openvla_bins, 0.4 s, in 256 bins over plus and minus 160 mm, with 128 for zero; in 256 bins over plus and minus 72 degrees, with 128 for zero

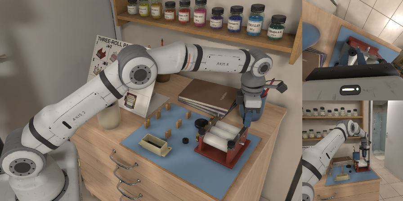R 335 69 910, 7 82 57, -17 57 -80, 24. Camera 722, -7 -82 -57

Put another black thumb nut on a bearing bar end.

129 133 132 128 128 128 0
